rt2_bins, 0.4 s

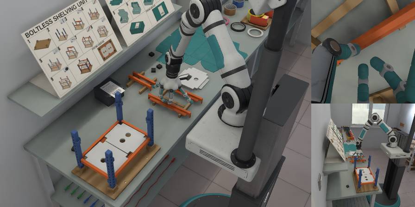R 473 -149 73, 0 13 -99, -6 99 13, 24, tips 0 -20 146, 112 -36 130, 11 16 146, -12 16 147, -111 -36 131. Base. Camera -273 1051 1417, 41 -59 -70, -82 -57 1

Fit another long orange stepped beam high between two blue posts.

0 129 122 122 128 129 124 216 128 128 128 128 128 128 128 128 128 128 128 128 128 128 128 128 128 128
